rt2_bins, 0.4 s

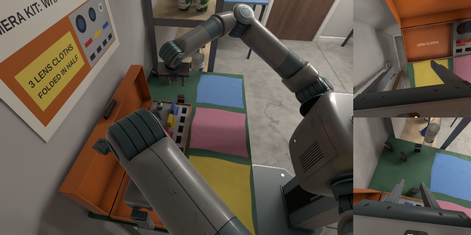R 665 -280 923, 3 -47 -88, -100 -8 1, 54. L 622 283 1019, 0 0 -100, 0 -100 0, 128. Base. Camera 535 423 1503, 12 -64 -76, -99 -16 -2

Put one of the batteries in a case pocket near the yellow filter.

0 128 69 129 145 129 140 147 128 128 128 128 128 128 0 128 128 128
